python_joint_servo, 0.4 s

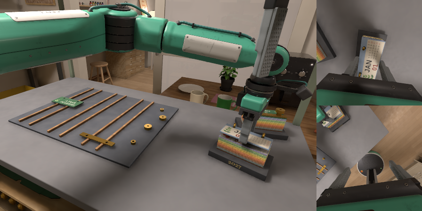R joints 118 27 -90 102 -63 97 -103, 498 -60 334, 0 0 -100, 0 -100 0, 110. L joints 95 21 -102 67 98 -83 -24, 726 124 94, 0 0 -100, -94 -35 0, 57. Torso joints 619. Base. Camera 269 -131 387, 48 76 -43, 86 -51 4
right.servo_j([2.065, 0.470, -1.573, 1.786, -1.093, 1.689, -1.798])
right.gripper.move(0.110)
left.servo_j([1.661, 0.360, -1.775, 1.174, 1.713, -1.442, -0.416])
left.gripper.move(0.057)
torso.move(0.619)
base.move(0.000, 0.000, 0.000)

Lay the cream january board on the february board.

right.servo_j([2.067, 0.469, -1.572, 1.783, -1.091, 1.691, -1.798])
left.servo_j([1.663, 0.357, -1.806, 1.174, 1.727, -1.415, -0.418])
left.gripper.move(0.046)
torso.move(0.617)
